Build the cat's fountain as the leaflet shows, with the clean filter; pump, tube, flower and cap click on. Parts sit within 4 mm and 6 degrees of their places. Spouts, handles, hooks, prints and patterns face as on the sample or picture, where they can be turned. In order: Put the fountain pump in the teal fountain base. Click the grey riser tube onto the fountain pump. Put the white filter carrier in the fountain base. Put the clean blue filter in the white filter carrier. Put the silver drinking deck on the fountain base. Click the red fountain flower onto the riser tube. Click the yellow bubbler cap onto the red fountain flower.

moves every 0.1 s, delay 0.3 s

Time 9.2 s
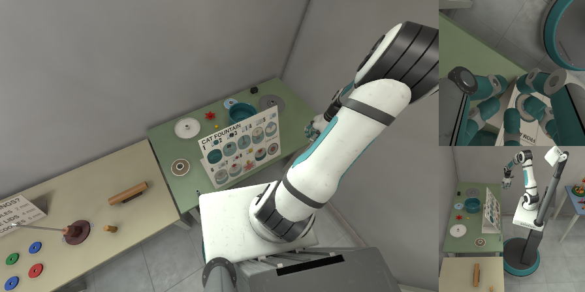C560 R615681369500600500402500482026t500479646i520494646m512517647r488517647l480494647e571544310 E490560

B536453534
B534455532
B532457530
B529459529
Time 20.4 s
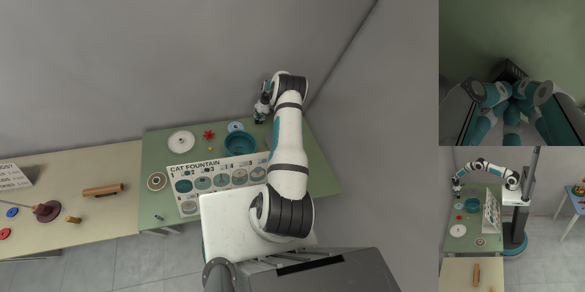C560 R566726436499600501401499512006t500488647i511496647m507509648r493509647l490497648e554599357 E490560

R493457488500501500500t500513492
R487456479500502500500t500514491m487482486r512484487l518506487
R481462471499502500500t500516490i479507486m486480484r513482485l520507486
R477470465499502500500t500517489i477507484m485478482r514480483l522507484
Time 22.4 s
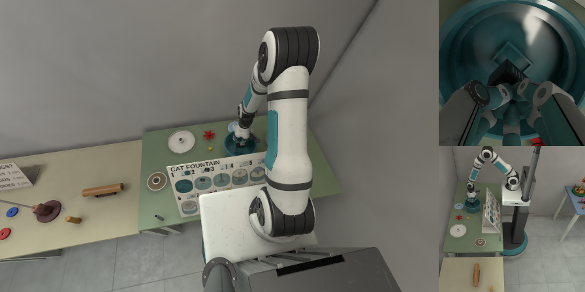C560 R530711381500600500403500524003t500490647i510497647m505508647r494508647l491497647e535556337 E490560

R501502499
Rt499514491i483505489m488483487r512485488l514505491
Rt499514491
Rt499514491
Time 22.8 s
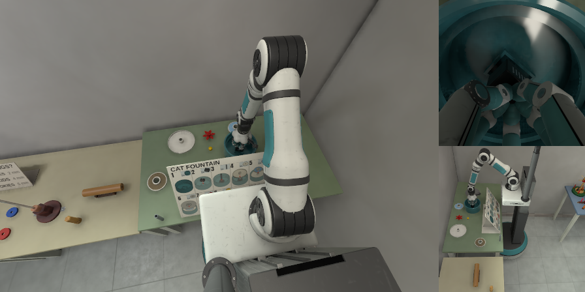C560 R530720380500600501403500526003t500490647i509497647m505508647r494507647l491497647e534563342 E490560

R501501500500498500500t499514491m488482486
R502503500500497500500
R502505499
R501507499500499501500
R501509500
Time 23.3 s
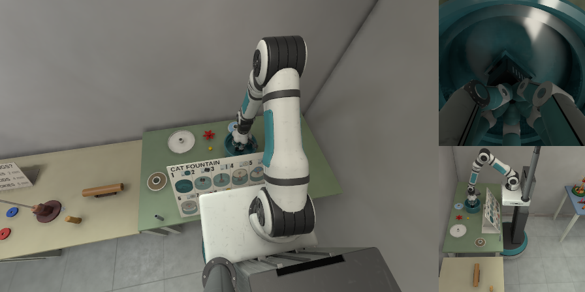C560 R530720380500600501403500525003t500490647i510497647m505508647r494508647l490497647e534563342 E490560

R501511500
R501512498
R500514497t500514492i481506487r512484487l518506487
R500514497t500515491i479507486m487481485r513483486l521506486
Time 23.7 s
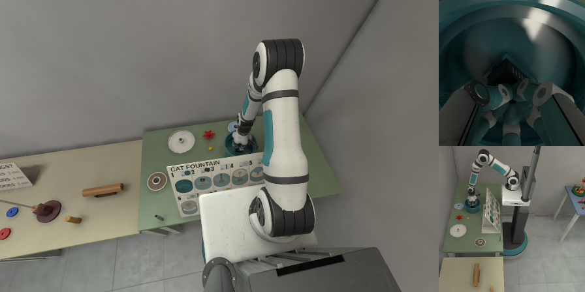C560 R530724381499600500403499523003t500490646i510497647m505508647r494508647l490497647e535566344 E490560

Rt500517490i477508484m486480483r515481484l523507484
R501509498t500518489i476508483m485479482r515480483l524508483
R501504498
R500499499
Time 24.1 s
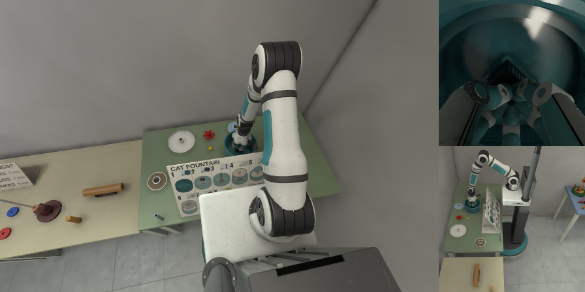C560 R530725382499600501403499523003t500490646i509497646m505508647r494507646l491497646e534567347 E490560

R500496499
R500496499
hold
hold
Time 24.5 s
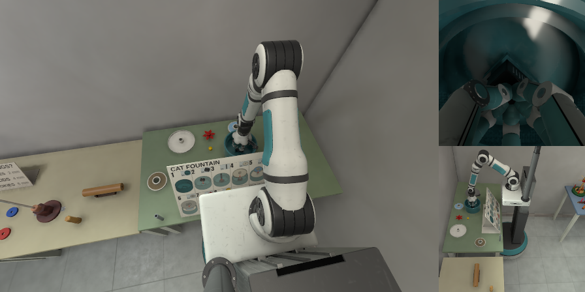C560 R530725381499600500403499523003t500490647i509497647m505508647r494507646l491497647e535566345 E490560

Rt500509495i487504492m492489492r508490492l513504492
R501498499t500499500i499500500m500499500r500499500l501500500
Ri501500500m500501500r500501500l499500500
hold
Rt500500499i500500499m500500499r500500499l500500499
R500498499t500499499i500500499m500500499r500500499l500500499
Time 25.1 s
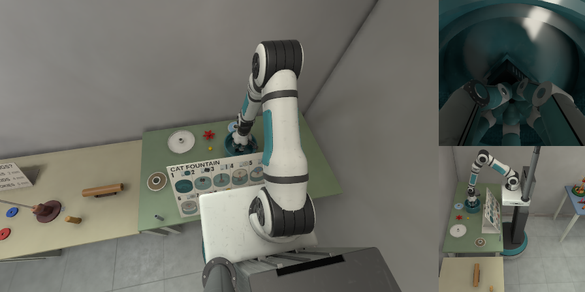C560 R530725381499600500403499523005t500489647i510496647m506508648r493508647l490496647e534566345 E490560

R500491499t500495499i504499499m503503499r497504499l496499499
R500482499t500491499i508497499m505507499r495507499l492497499
R495469498t500490500i510497500m507509500r494509500l490497500
R487460497t500490500i511497500m507509500r494510500l489497500
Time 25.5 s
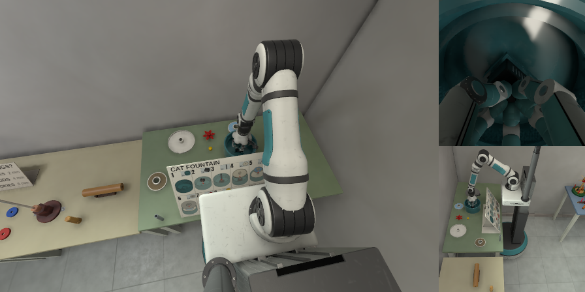C560 R530724381499600500403499523009t500487647i512496647m507510647r492509647l488496647e534566344 E490560

R473466494i508498500m506507500r495508500l492497500
R459477492r497505500l495498500
R451489491
R449496492
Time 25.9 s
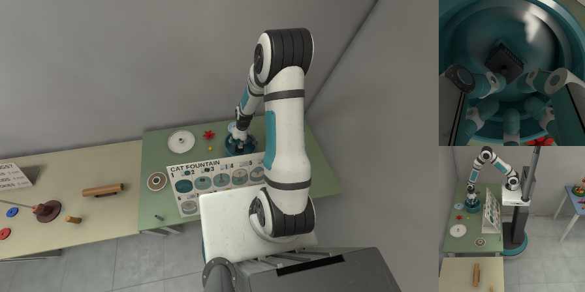C560 R526710380499600501403499523031t500475646i522493646m514519647r486519646l478493646e533557337 E490560

R449499491
R449500490
R449500490
R449499490
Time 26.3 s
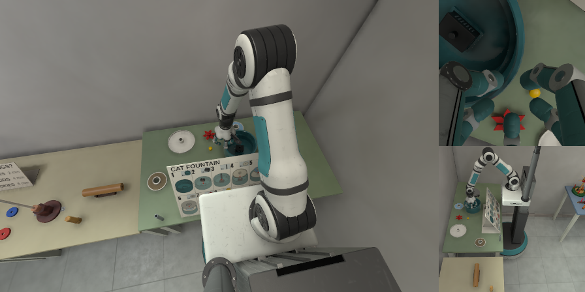C560 R504706376500600501403500523038t500473646i526492646m516522646r484522646l474491647e522553331 E490560

R449499490
R450500490
R450500491
R449499491
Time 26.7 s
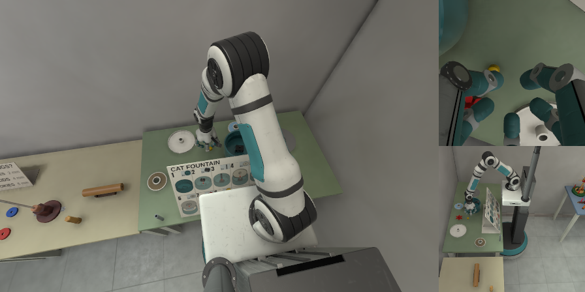C560 R481706372500600501403500523038t500473646i526492646m516522646r484522646l474491647e510555328 E490560

R449499490
R449499490
R450499491
R450500490
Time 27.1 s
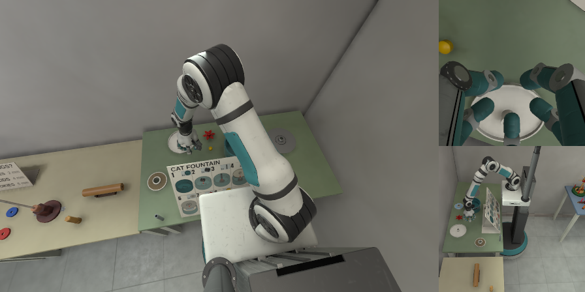C560 R458706368500600501403500523038t500473646i526492646m516522646r484522646l474491647e498559324 E490560

R451499487
R453498482
R458498473
R465497464
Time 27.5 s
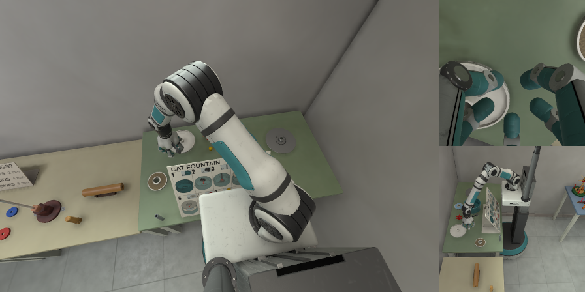C560 R435706363500600501403500523038t500473646i526492646m516522646r484522646l474491647e488565320 E490560

R477496455
R489495450
R501495448
R508496448
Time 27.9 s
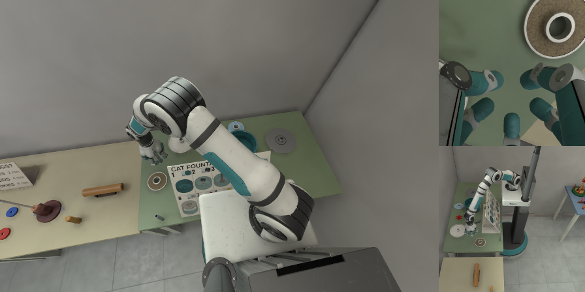C560 R418706350500600501403500523038t500473646i526492646m516522646r484522646l474491647e479569313 E490560

R511496448
R513495448
R513495448
R513496449
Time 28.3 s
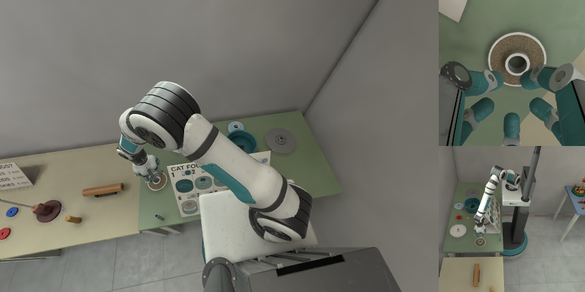C560 R419704327499600501403499523038t500473646i526492646m516522646r484522646l474491647e478563302 E490560

R513496449
R513496449
R512498449
R511500453
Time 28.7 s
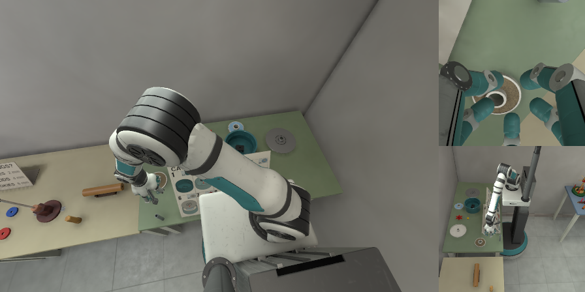C560 R424703305499600501403499523038t500473646i526492646m516522646r484522646l474491647e480556291 E490560

R509505468
R505508483
R502506493
hold
